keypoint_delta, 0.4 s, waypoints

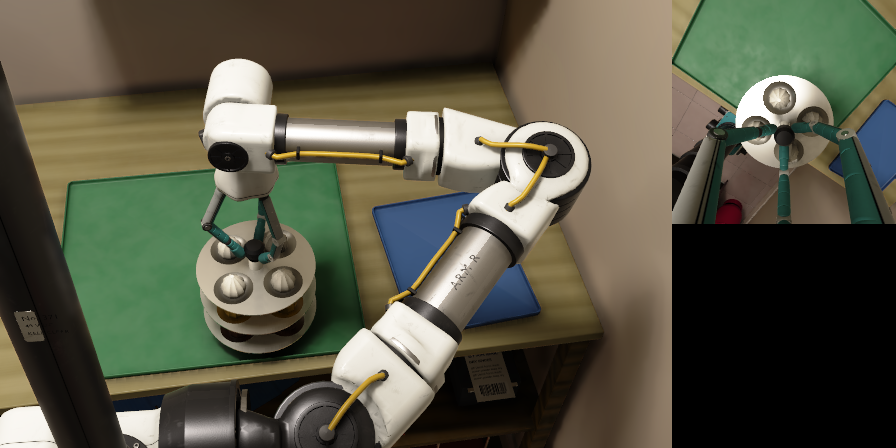R -116 978 779, 0 100 -1, 97 1 25, 25, tips 0 -18 199, 17 9 199, -16 10 199. Base. Camera 1164, 0 76 65, 100 -1 0

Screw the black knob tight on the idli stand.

R500499500491500497510500502t500495500i505503500m495502500 B500500500
